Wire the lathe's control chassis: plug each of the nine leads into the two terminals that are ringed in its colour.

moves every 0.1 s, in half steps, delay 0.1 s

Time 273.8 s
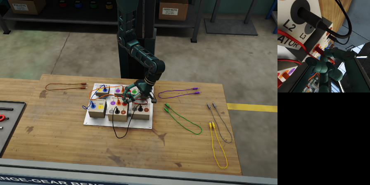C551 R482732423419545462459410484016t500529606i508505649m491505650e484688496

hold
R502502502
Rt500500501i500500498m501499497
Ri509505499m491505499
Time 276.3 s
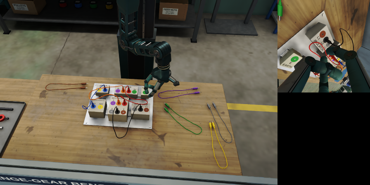C551 R517723427461585464419450470025t500530606i514508652m486508652e488689491

R577562483551478460500
R559576484542478467500
R541582489530484472500
R522570496515492481500
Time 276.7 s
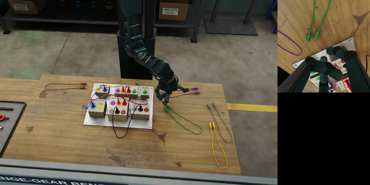C551 R534735424492599493415489448025t500530606i514508652m486508652e495688478

R506550502
R500528502500500498500
hold
hold
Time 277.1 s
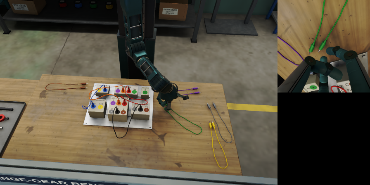C551 R537746424500600500417500445025t500530607i514508652m486508652e496688475

hold
hold
R498504500t500489511i503502492m497502492
R498508502t500463526i506504484m494503484
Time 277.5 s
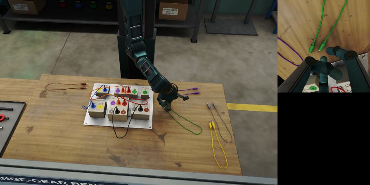C551 R537747424500600500417500445025t500530606i514508652m486508652e496688475

R500512502t500451527
R500514500
R500518500t500480506
R500520500
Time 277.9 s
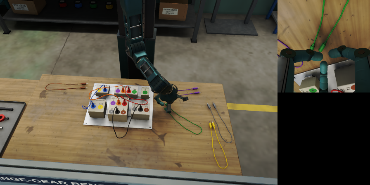C551 R537749424500600500417500445023t500484635i519511637m481511637e496688475

R500520500
R498520500
R498522500
R500522500
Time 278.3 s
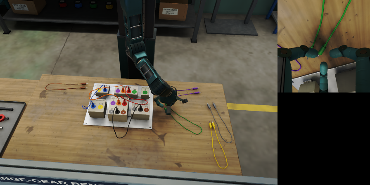C551 R537753425500600500417500445029t500477637i520512636m480511637e496688475

R500522500
R500520500
R500516500
R500512500
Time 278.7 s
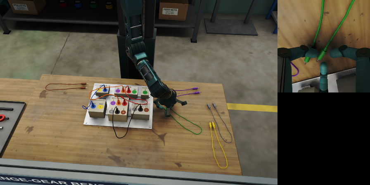C551 R537758424500600500417500445030t500477637i520512636m480511637e496688474

R500510500
R500508502
hold
hold
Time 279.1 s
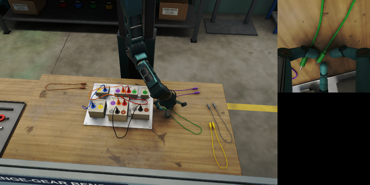C551 R537759424500600500416500445029t500478636i520512636m480511636e496688474

hold
hold
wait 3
Rt500499501
Rt500504501i497498501m503498501
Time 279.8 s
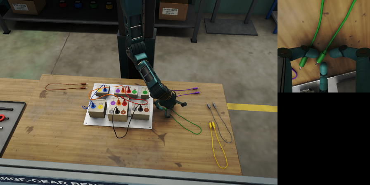C551 R537760424500600500417500445029t500477636i520512636m480511636e496688474

Rt500505500i496498500m504498500
Rt500505500i496498500m504498500
Rt500504500i496497500m504497500
Rt500503500i496498500m504498500
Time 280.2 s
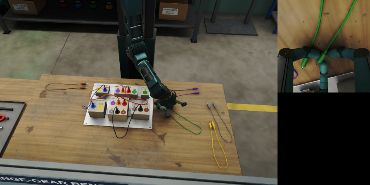C551 R537760424500600500417500445020t500482636i516509636m484509636e496688474

Rt500499500i496498500m500500501
Rt500501499i498499499m502499499
Rt500503498i495497497m505497497
Rt500506497i493496495m508496495
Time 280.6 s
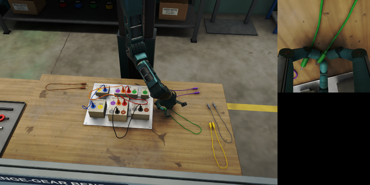C551 R537760424500600500417500445017t500483636i514508636m486508636e496688474

Rt500506497i493496495m507496495
Rt500506497
Rm505497497
hold
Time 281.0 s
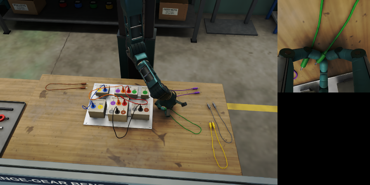C551 R537760424500600500417500445012t500483636i512507635m489506634e496688474

hold
hold
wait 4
R498488502
R496470504498498502500
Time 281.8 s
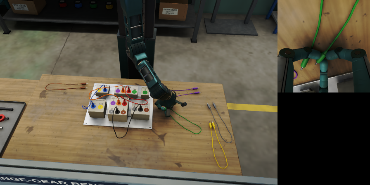C551 R537760424500600500417500445012t500483636i512507635m489506635e496688474

R493456511488486503500i495497497m504498497
R487454517476470506500t500505498i496498498m503498498
R488466507467452510500
R493480488461440513500
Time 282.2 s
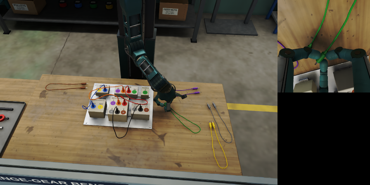C551 R535751426498599488426491434012t500483636i512507635m489506635e494689479

R500490476461432513500
R502496474463430515500
R502500476467428516500
R502502478471428518500
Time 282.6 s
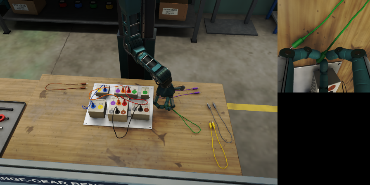C551 R535749421502592461467463413012t500483637i512507635m489506635e493689484

R503500480475426518500
R503502480477424520500
R504502478481424521500
R504502478486424523500t500506496i495497496m504498497
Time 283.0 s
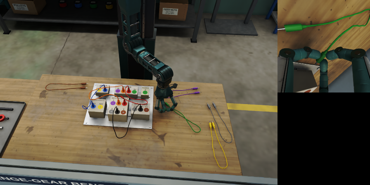C551 R536749416515585449521447418012t500483637i512507635m489506635e492689485

R504502478488424525500t500507496i494496496m505497497
R504504478492424527500
R506502478494424530500
R508502475498426532500
